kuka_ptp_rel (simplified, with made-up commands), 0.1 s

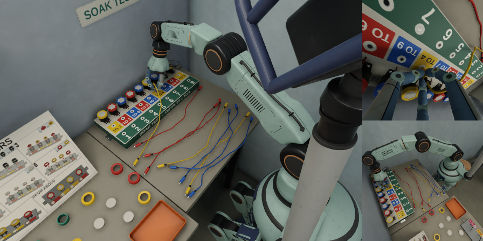R joints 12 50 47 20 79 -112, 623 -59 60, -4 31 -95, -8 95 31, 4, tips 0 -4 144, 8 10 146, -11 7 147. Torso joints 169. Base. Camera -1 489 781, 43 -49 -76, -77 -64 -3

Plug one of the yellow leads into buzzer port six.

PTP_REL {A1 -0.01, A2 0.22, A3 -0.08, A4 0.00, A5 -0.11, A6 -0.03}
GRIP(30.3)
